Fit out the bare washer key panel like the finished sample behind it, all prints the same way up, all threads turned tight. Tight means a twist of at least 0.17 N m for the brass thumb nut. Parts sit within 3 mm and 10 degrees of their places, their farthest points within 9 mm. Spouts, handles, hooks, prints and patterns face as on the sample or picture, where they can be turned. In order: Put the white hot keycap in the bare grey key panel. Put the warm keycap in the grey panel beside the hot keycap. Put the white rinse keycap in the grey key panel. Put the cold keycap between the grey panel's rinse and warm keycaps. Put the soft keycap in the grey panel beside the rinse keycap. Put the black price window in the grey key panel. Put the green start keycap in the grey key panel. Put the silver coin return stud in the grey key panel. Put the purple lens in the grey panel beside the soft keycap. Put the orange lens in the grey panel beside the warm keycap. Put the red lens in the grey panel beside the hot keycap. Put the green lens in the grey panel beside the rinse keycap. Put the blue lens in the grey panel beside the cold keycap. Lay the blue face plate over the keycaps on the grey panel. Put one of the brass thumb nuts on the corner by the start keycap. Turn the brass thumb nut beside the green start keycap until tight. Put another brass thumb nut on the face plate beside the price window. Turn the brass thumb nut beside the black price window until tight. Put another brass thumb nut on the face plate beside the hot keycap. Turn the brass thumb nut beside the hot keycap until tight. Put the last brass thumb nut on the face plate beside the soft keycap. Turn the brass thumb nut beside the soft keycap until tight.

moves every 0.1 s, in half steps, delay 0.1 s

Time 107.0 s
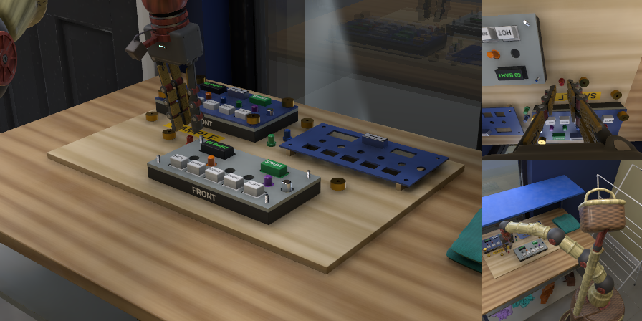C525 R472632577510599510424501565025e445532471

hold
hold
hold
R503508497
R504516499
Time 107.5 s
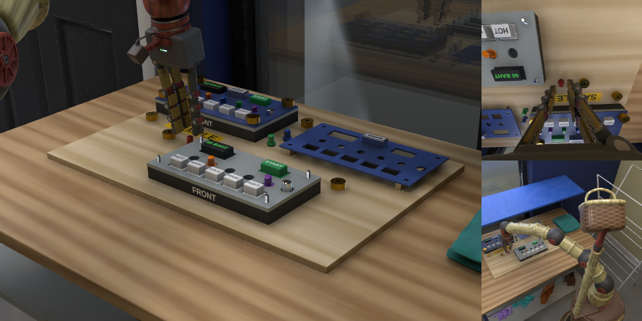C525 R472632578509599511424500565025e446532471

R504520499
R502514499
R500508497
hold
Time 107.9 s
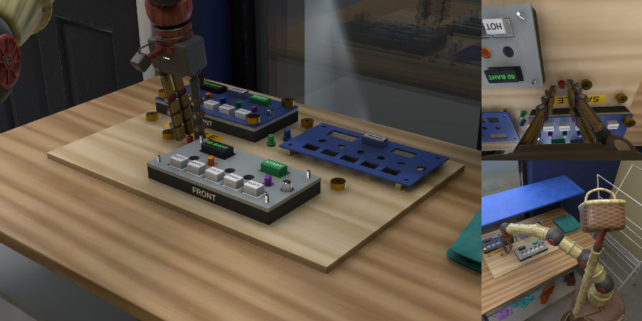C525 R473637578509599511424500565025e446534472

hold
R497494497500500500483
hold
hold
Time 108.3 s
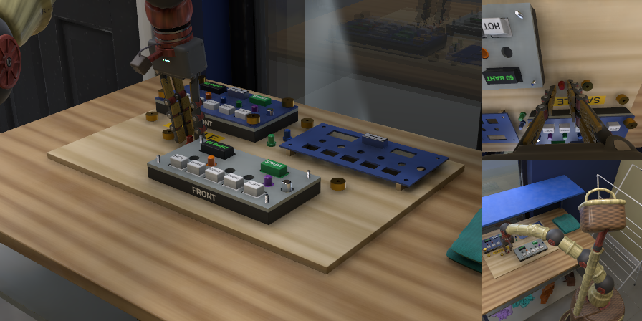C525 R473637578509599511424500565025e446534472

R500496497
hold
hold
hold
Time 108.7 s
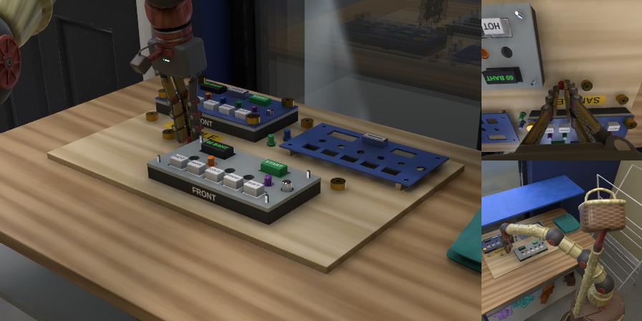C525 R473637578509599511424500565011e446535472

R500496497500500500496
R500494497502500499504
R499490496
R498480494
R496464493502500499500
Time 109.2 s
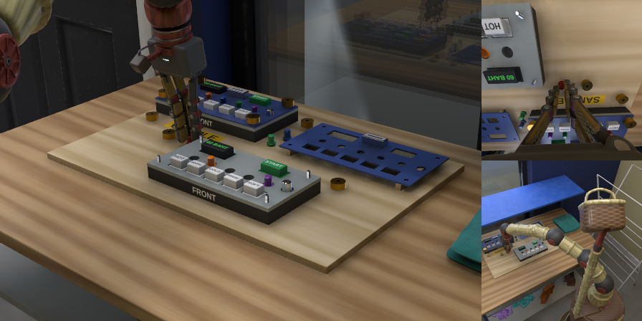C525 R473636578509599511424500565011e446533472

R495452488502500496500
R498450464499494496500
R502460438495486494500
R510474417492478494500
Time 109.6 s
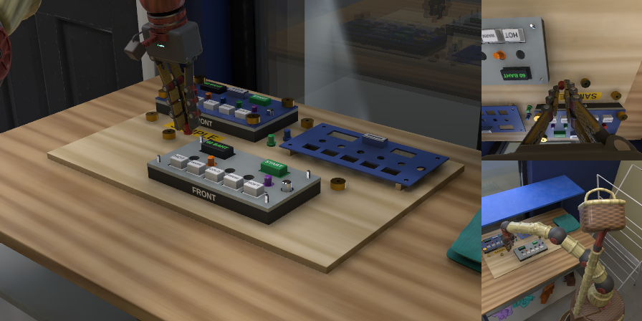C525 R473628572512599511421502562011e444525466

R512486407489476494500
R514494409488476495500
R512494419488480495500
R507496438490484495500
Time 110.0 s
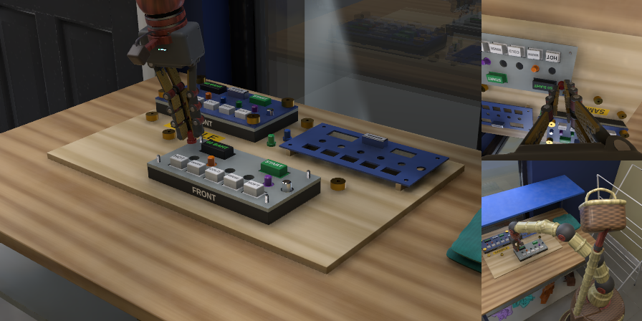C525 R476626554514599507413509548011e444515455

R503496461493490498500
R501496480
hold
hold
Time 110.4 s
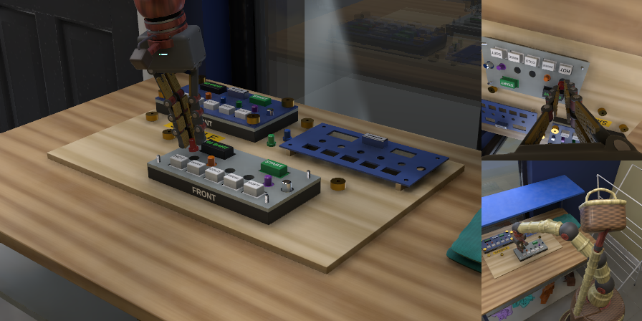C525 R476626549515599505411511544011e444513453

hold
R500506497
R500516497
R500520497
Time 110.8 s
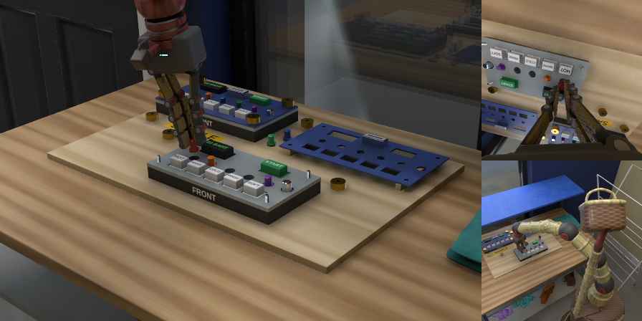C525 R476628549515599504411512544011e444514454

R499510498502500499500
R497502500
R494498500
R497500500503500503500
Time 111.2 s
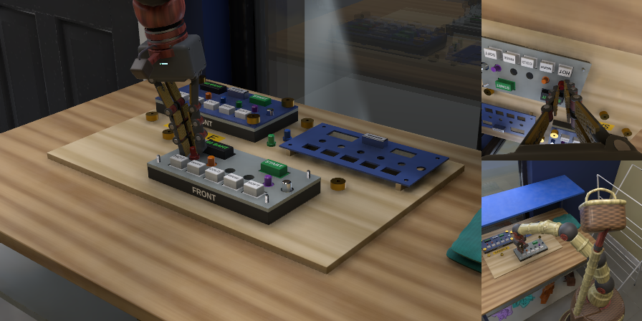C525 R476630549515599505411512544011e444515454

R500500497507500508500
R503502495509500511500
R503502495508500509500
R502500496505500506500
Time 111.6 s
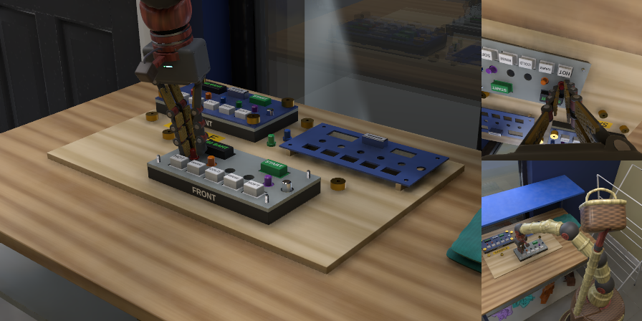C525 R476631549510599509410505544011e445514452

hold
hold
R499496496500500500510
R499496496500500500506
hold
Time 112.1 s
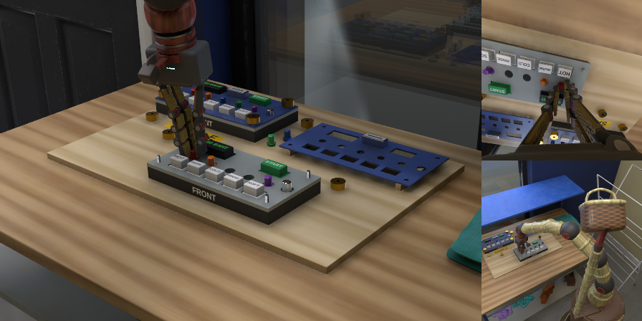C525 R476631549508599511410503544011e446513452

hold
hold
hold
hold
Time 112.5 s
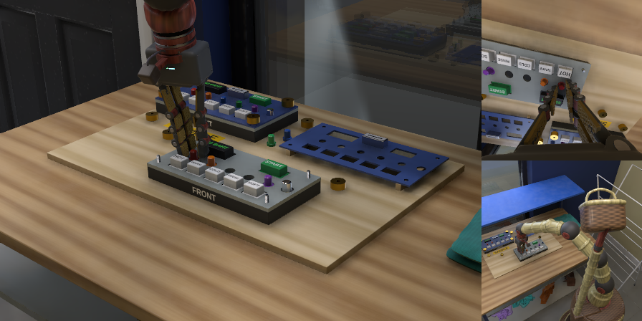C525 R476631549508599510410503544017e446513452

R500486497
R500476497503504500500
R515468503512528508500
R533470511523554520508
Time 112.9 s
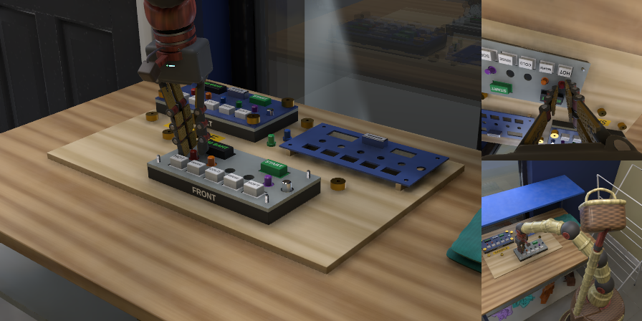C525 R477628549508599512411502546017e446512450

R554478520529578533500
R562488526531590542500
R566496527528596550500
R565498529524596556500
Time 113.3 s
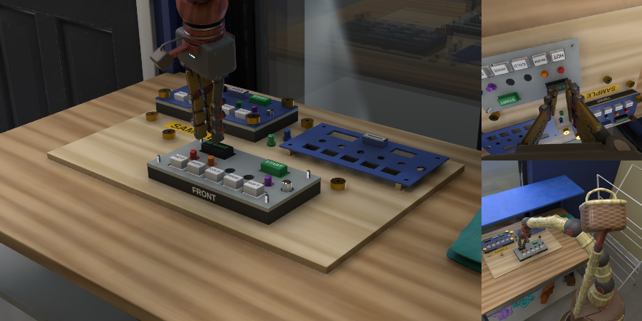C525 R487625554496596529451473583017e455512447

R567498529521596561500
R569498531516596568500
R571498534509594577500
R571502536503592582500
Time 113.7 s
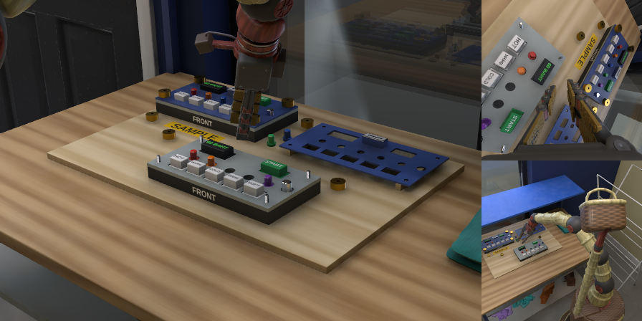C525 R501626560481586547528458587025e468518448

R564510540491582582500
R548516540483568573500
R523520533484540546500
R501518520490514519500
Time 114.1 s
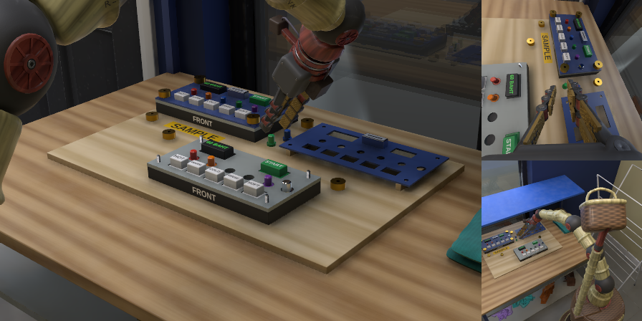C525 R513629569466576555581495558025e481532454

R491506508
R494498500500500500500
hold
R500498497
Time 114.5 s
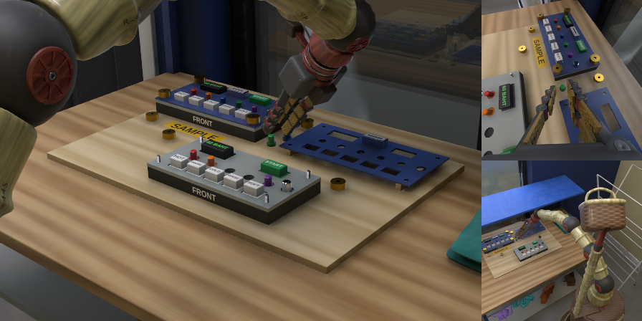C525 R512630571464576553583500556025e481534456

hold
hold
hold
R497494497
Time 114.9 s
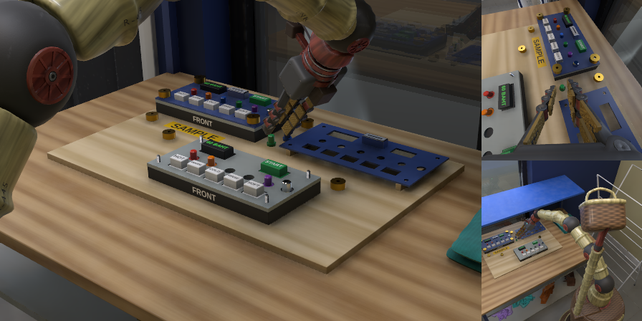C525 R512631571464576553583500556025e481534456

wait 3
R492510509
R486522520
R486526520
R492514512500500500483
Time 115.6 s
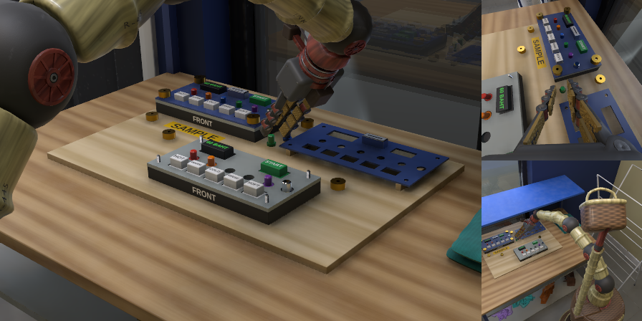C525 R510634574464577553583500556025e481537459

R497500503
hold
hold
hold
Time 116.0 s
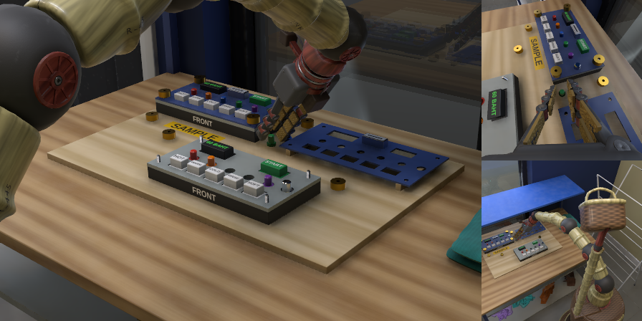C525 R510635575464577553583500556022e481538459

R497498497
hold
hold
R499496498500500500496
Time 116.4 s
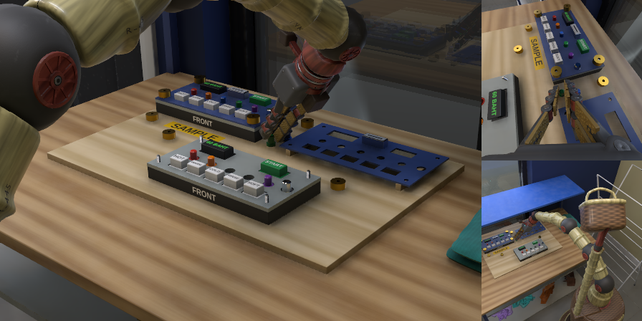C525 R510635575464577553583500556011e480538459

R499488498502500499500
R499478496
R496460483502506499500
R493448464500516500500
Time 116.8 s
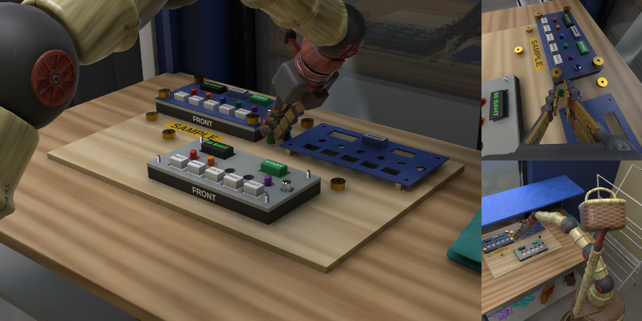C525 R509633574465577554583499555011e479535458

R486448438496528501500
R479460412490538501500
R475478397486546502500
R475486395486548502500
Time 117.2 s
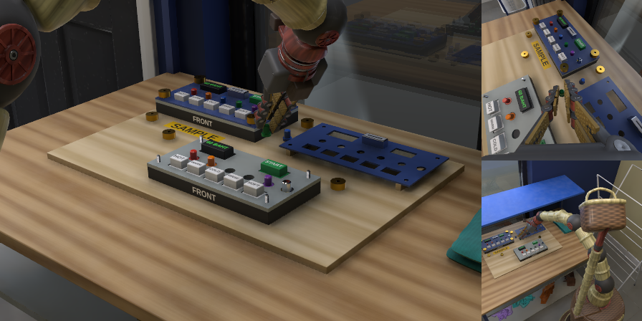C525 R506625559479579558594502533011e470516444

R474494393487550503500
R475496395490550504500
R475498397493548504500
R477498406495544504500
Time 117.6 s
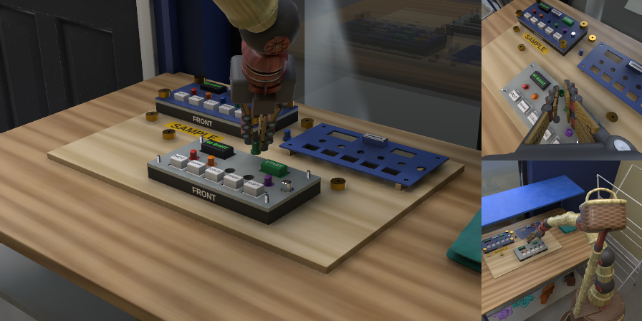C525 R501624538497582557600505499011e458502429

R483500428497536503500
R489502454498524501500
R496500480
R499500493500504500500
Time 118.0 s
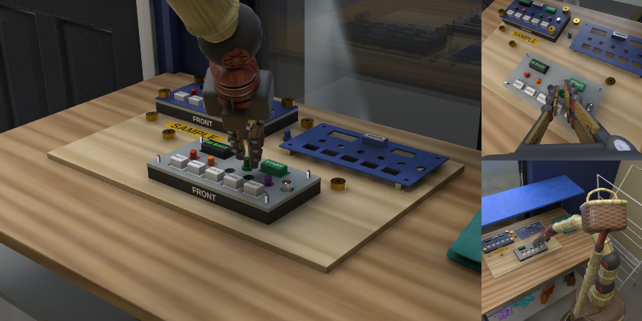C525 R499625527506583556598506481011e453498423

hold
hold
hold
R499504498
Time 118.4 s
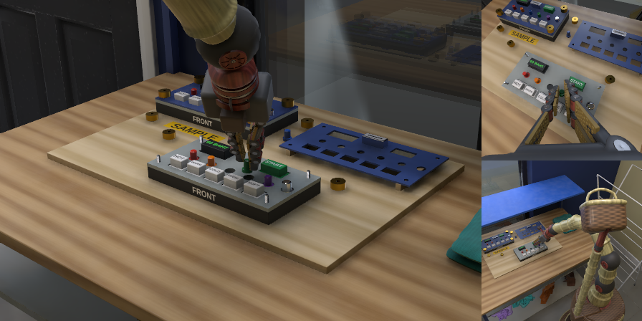C525 R499625527506583556598506480011e453498422

R499512498
R500516497
R500510497500500500500
R503502500
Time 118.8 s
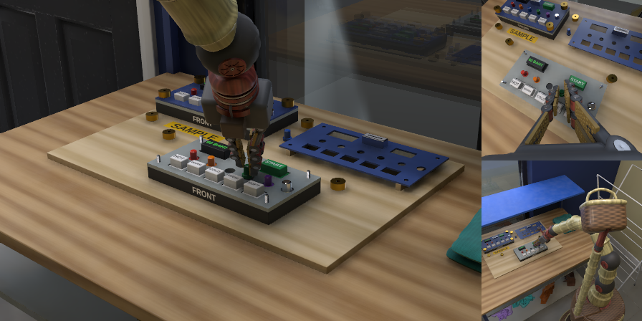C525 R499628527506583556598506480011e453499424

R501500502
R501500502503500497500
R497500497508500493500
R495500494511500491500
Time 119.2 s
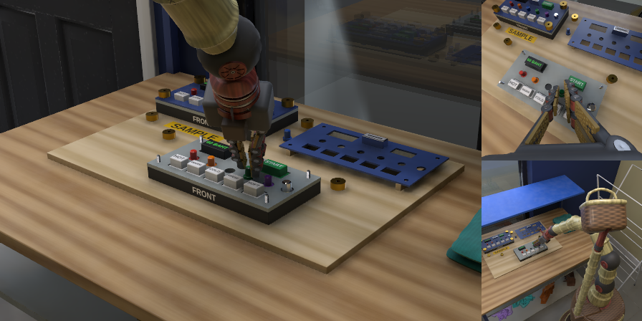C525 R499629528508582557598504480011e453500423

R495500494511500491500e488516486
R496500495
hold
hold
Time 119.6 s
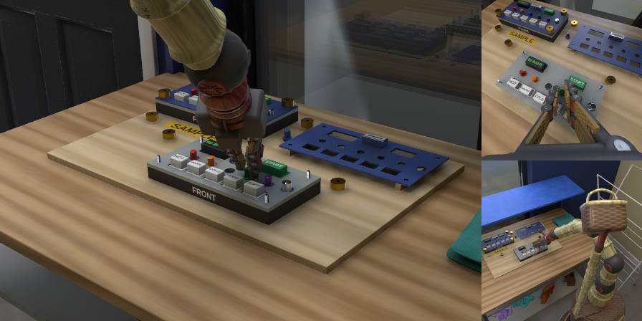C525 R499629527511578561598501480011e451502421

hold
R500498497501500502510
R500496497501500502506
hold
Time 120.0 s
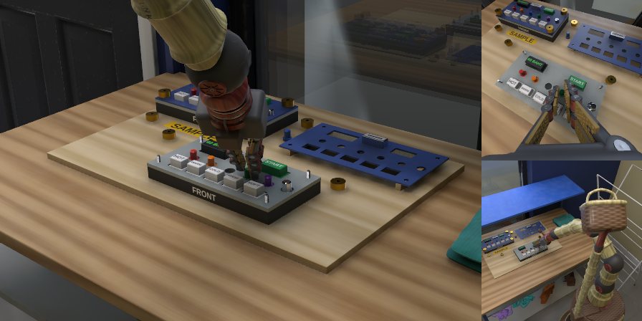C525 R499630527511578561598502480011e451503421

R497496497
hold
hold
R500492494502500499500
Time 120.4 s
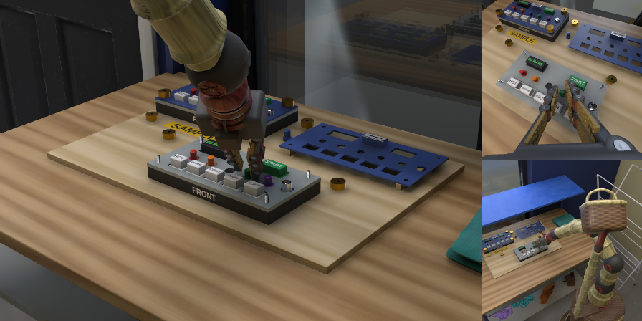C525 R498630527511578561598502480017e451503420

R500484487
R505474493503492500500
R515468511501478502500
R528474539501464502508
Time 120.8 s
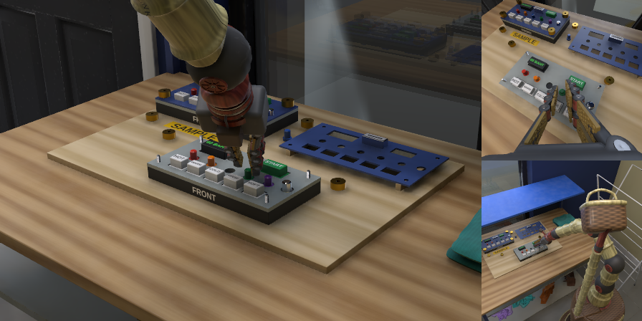C525 R499625527507578563599502486017e452501419

R540486561501454502500
R544494576504448502500
R547496581508448501500
R546496584514448501500
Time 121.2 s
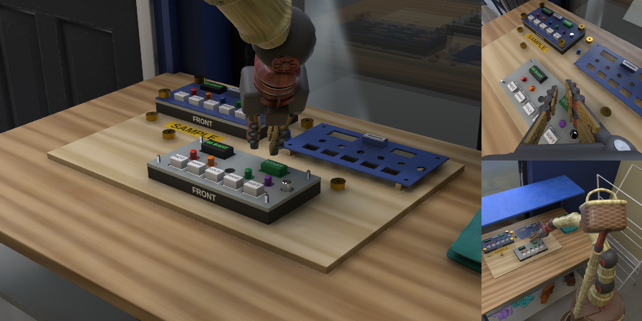C525 R508624542485576563598503520023e466509431

R545496586516448500500
R545496586517450498500
R541498581517454498500
R536500575514458498500
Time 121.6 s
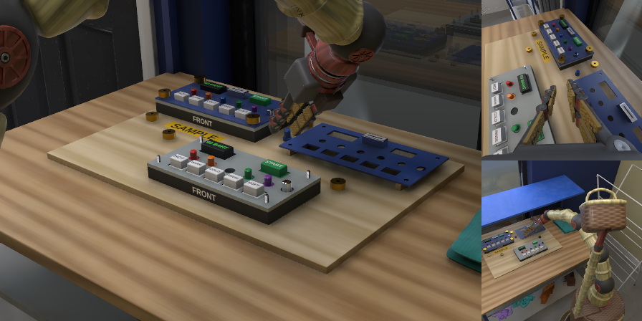C525 R517625559463570560585499553025e482528446

R529500567510464496500
R523502560503468495500
R517504554499472493500
R505510543489480491500
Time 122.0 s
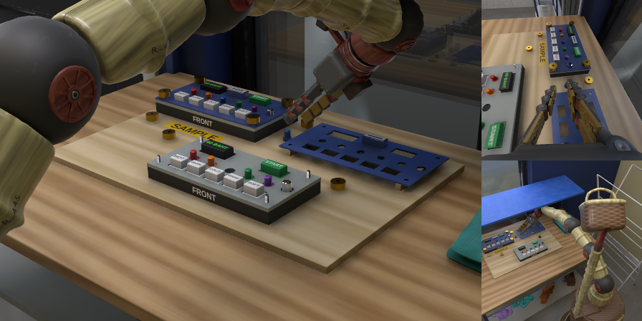C525 R522626572451571551569496572025e491549459

R491518529480490486500
R482518519480496486500
R482510513487500488500
R490500506495500494500
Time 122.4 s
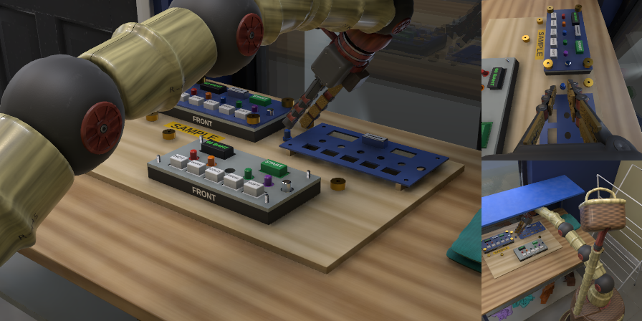C525 R521631577455580539565500576025e490559466

hold
hold
hold
R488504508
R482516516
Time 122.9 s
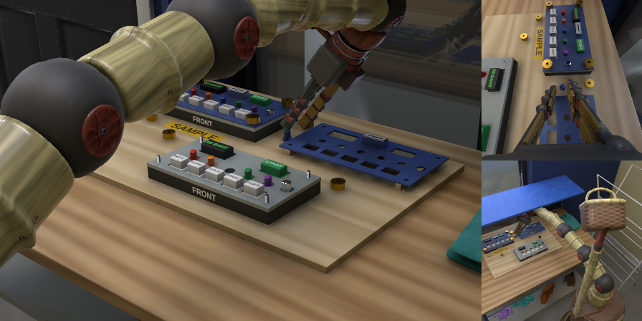C525 R520631578455581538565500576025e489560467

R481524514
R491520505500500500483
R496504498
hold
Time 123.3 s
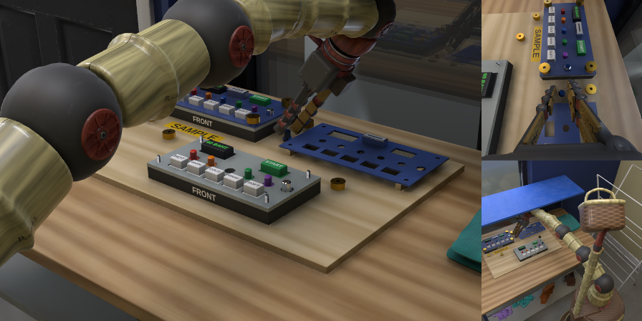C525 R517635581455581538565500576025e488563469

hold
hold
hold
hold
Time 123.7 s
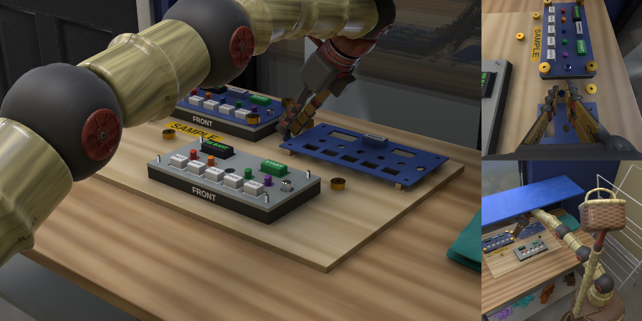C525 R517635581455581538565500576011e488563469

hold
R499498496500500500496
R499494496504500502500
R499488493510502505500
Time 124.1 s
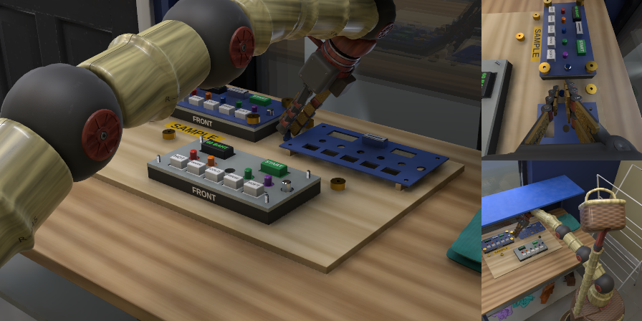C525 R517635581455581538565500576011e489563469

R495480488517506507500
R491474481521510509500
R485472468517518507500
R479476457508524503500
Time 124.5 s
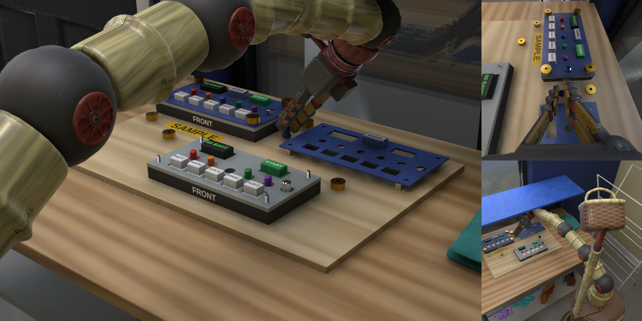C525 R516632579453573549569495572011e487550462

R472476450501530502500
R464478436493536498500
R457482426486544496500
R455482423482546494500
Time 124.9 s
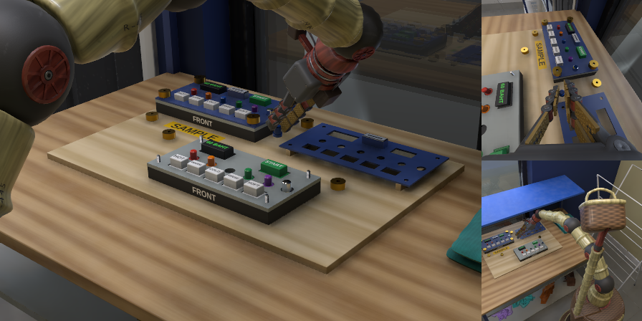C525 R512629570463573558581495558011e480533453

R454486426481546493500
R457488429481544493500
R457488432483544493500
R458486433486546493500
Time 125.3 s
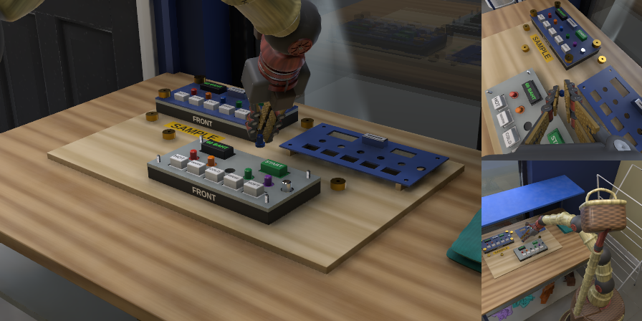C525 R503627555486580558596496529011e465514441

R458488433488546492500
R459490435493546492500
R462492441496542493500
R471492454500532494500
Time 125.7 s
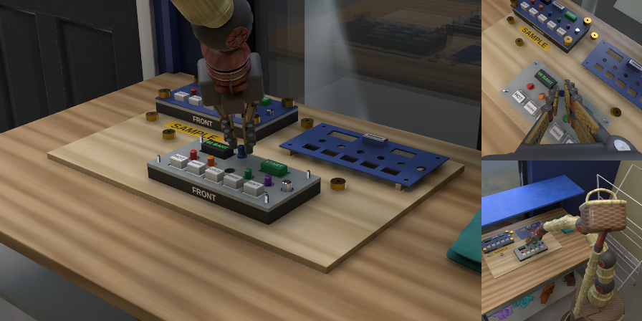C525 R494626539510584553599491494011e450499429

R481492472502522496500
R493496485
hold
Re505498512
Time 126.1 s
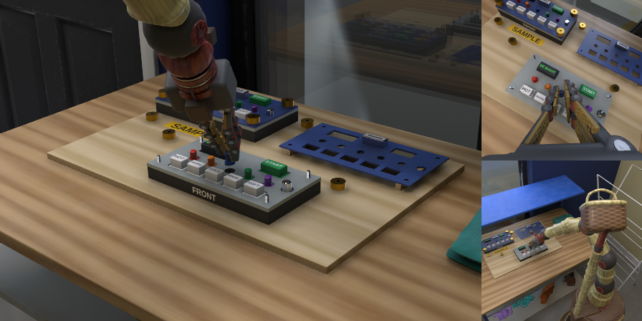C525 R490625534519584551598489481011e447496428

hold
hold
hold
hold
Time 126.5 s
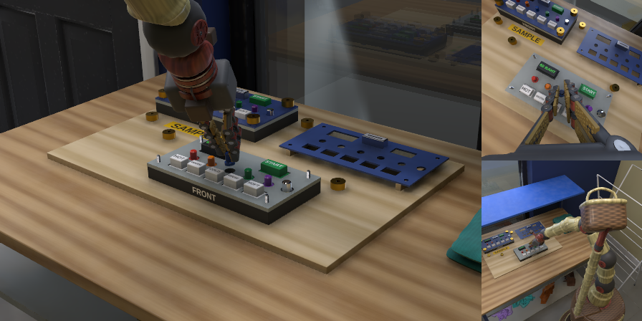C525 R491625534519584551598489481011e447495429

hold
hold
R500494497
hold
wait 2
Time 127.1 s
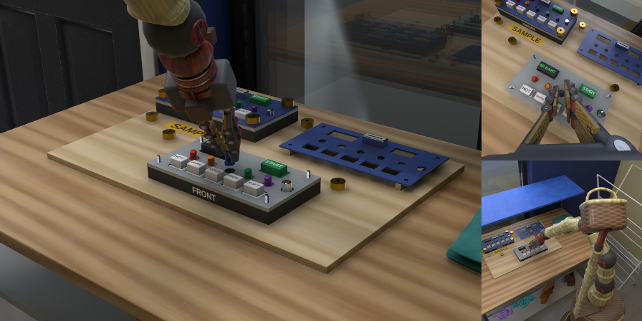C525 R491625534519584551598489481011e447495428

R499506498
R500514500
R500516500
R500508497
R497504497
